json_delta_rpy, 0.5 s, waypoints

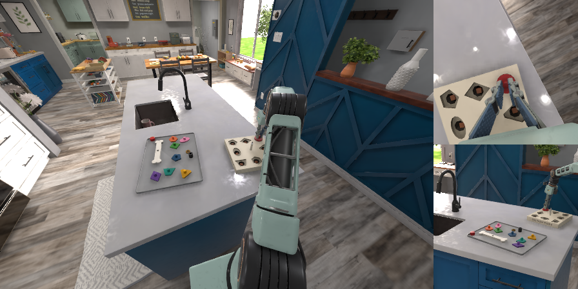R 640 -352 71, 21 -2 -98, -10 -99 0, 14. Base. Head -16 41. Camera 2 112 630, 73 -20 -65, -27 -96 0

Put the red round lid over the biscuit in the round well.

{"arm": {"position": {"x": 0.0, "y": 0.0, "z": -7.6}, "rotation": {"roll": 0.0, "pitch": -0.1, "yaw": 0.0}, "grip": 0.00}, "base": {"forward": 0.0, "left": -0.1, "turn_left": 0.0}}
